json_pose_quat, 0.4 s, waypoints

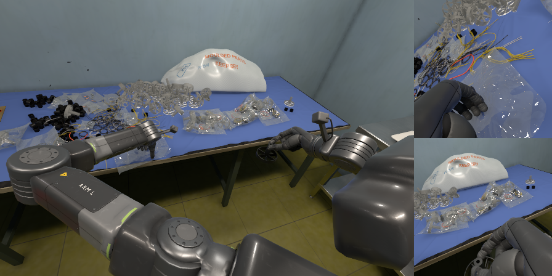R 491 141 239, -6 70 -71, 100 9 0, 3, tips 16 34 124, 16 60 125, 6 45 64, -10 43 57, -22 41 52. L 425 613 15, 0 0 -100, -57 -82 0, 44, tips 15 -17 124, 21 -75 125, 4 -77 125, -12 -77 122, -27 -79 109. Camera -17 167 633, 70 28 -65, 44 -89 9
{"right": {"position": [0.491, 0.141, 0.239], "rotation": [0.281, -0.624, -0.682, -0.259], "gripper": 0.003, "thumb": [0.016, 0.034, 0.124], "index": [0.016, 0.060, 0.125], "middle": [0.006, 0.045, 0.064], "ring": [-0.010, 0.043, 0.057], "little": [-0.022, 0.041, 0.052]}, "left": {"position": [0.425, 0.613, 0.015], "rotation": [0.002, -0.954, 0.299, -0.001], "gripper": 0.044, "thumb": [0.015, -0.017, 0.124], "index": [0.021, -0.075, 0.125], "middle": [0.004, -0.077, 0.125], "ring": [-0.012, -0.077, 0.122], "little": [-0.027, -0.079, 0.109]}}

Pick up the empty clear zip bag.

{"right": {"gripper": 0.000, "thumb": [0.016, 0.042, 0.122], "index": [0.017, 0.053, 0.123], "ring": [-0.010, 0.043, 0.056], "little": [-0.021, 0.041, 0.052]}, "left": {"position": [0.425, 0.613, 0.020], "rotation": [-0.001, -0.954, 0.300, -0.001], "gripper": 0.045, "thumb": [0.015, -0.016, 0.125], "index": [0.021, -0.076, 0.126]}}
